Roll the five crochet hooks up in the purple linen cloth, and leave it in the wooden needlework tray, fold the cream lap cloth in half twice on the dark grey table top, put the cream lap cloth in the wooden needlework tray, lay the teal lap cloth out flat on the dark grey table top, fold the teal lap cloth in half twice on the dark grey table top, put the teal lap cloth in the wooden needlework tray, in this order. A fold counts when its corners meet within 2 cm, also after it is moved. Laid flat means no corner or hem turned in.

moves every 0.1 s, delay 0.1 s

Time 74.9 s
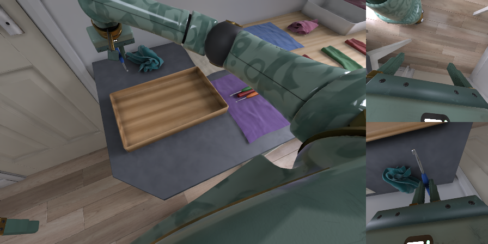C560 R449584365480591536411498455012e529550331 L409593239503600494406501465110e374540177 E469559

R544498490499487499500
R544499490499486499500
R544499490499486500500
R544499490499487500500
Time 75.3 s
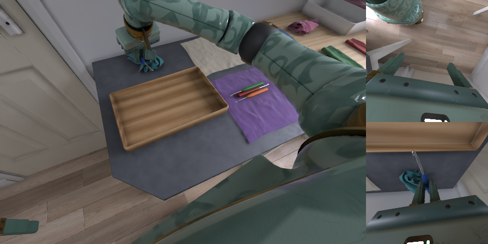C560 R468583361474591532421499438012e550553335 L409593239503600494406501465110e374540177 E469559

R545499490500487499500
R544499490500486499500
R544499489499486500500
R545499489499486500500
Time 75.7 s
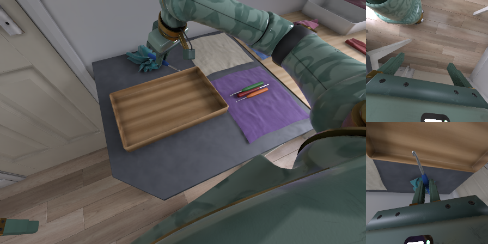C560 R486582356468591526435499424012e572554332 L409593239503600494406501465110e374540177 E469559

R545499490499486499500
R544499490500486499500
R543500491500486499500
R542501491500485500500
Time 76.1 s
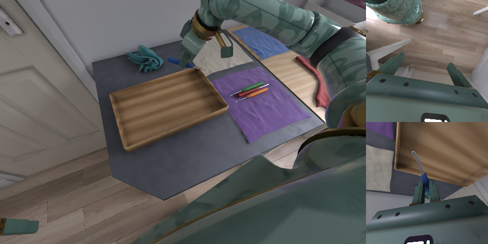C560 R505581351463591519452499412012e592551325 L409593239503600494406501465110e374540177 E469559

R541503492499484500500
R540504494499483499500
R539504494500483499500
R539503494500483500500
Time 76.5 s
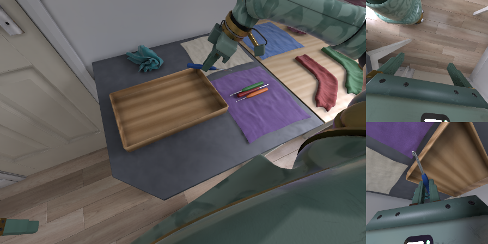C560 R522582348460591509474498403012e609544314 L409593239503600494406501465110e374540177 E469559

R540503494500483500500
R539504494500483499500
R539504494500482499500
R539503494500482500500
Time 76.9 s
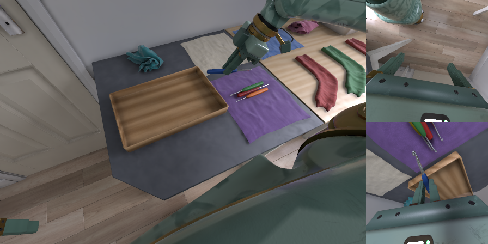C560 R539584345459591499498498400012e619532302 L409593239503600494406501465110e374540177 E469559

R540504494500483500500
R539505494500483499500
R535506495500484499500
R531508496500487499500
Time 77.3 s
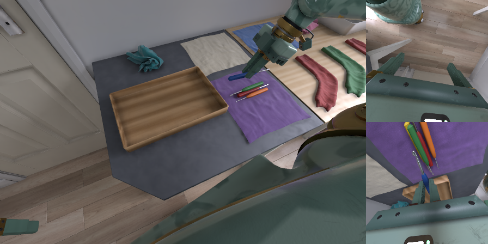C560 R556586342460591489524498403012e623523294 L409593239503600494406501465110e374540177 E469559

R524512497500491499500
R516515498500495499500
R509515500
R505512501
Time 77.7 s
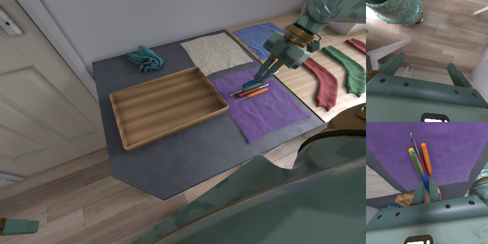C560 R566591340463591483537498407012e624521291 L409593239503600494406501465110e374540177 E469559

R502506500
hold
hold
R500500500
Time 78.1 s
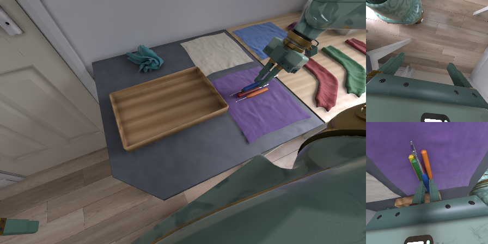C560 R567594341463591483537498407012e624521292 L409593239503600494406501465110e374540177 E469559

R500502500
R500503500
R500504500
R500504499
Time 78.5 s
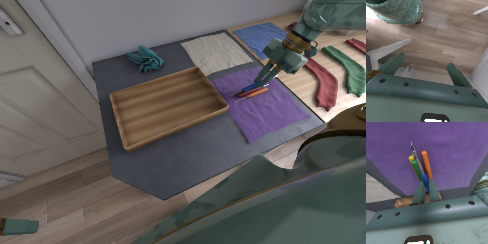C560 R567595341463591483537498407012e624522292 L409593239503600494406501465110e374540177 E469559

R500504499
R500504499
R499505500
R499505500501499500500
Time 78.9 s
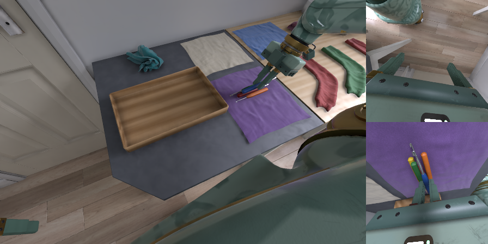C560 R567597341463591483537498407012e624522293 L409593239503600494406501465110e374540177 E469559

R500504500
R501504499
R500505499
R500505499
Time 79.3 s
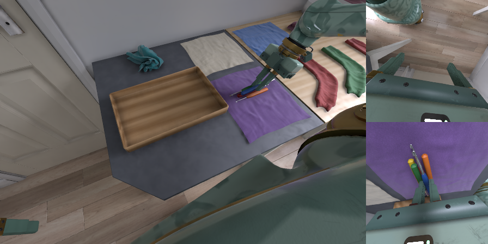C560 R567599341463591484538499408012e624523293 L409593239503600494406501465110e374540178 E469559

R500499499
hold
R500500500
hold
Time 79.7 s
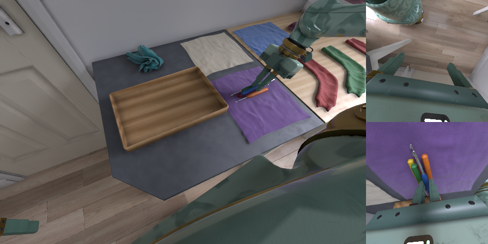C560 R567599340463591484538499408012e624523293 L409593239503600494406501465110e374540177 E469559

hold
hold
R500499500500500500510
R500499500500500500508
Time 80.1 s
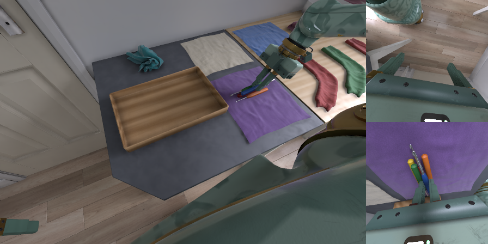C560 R567599341463591484538499408012e624523293 L409593239503600494406501465110e374540177 E469559

hold
hold
hold
hold
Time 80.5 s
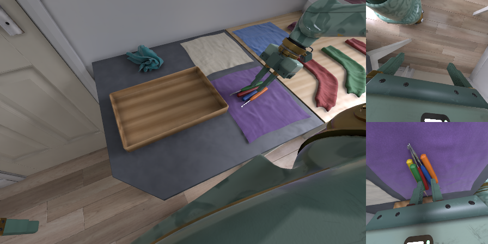C560 R567599341463591484538499408020e624523293 L409593239503600494406501465110e374540177 E469559

hold
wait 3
R500494499
R500488499
R500483499
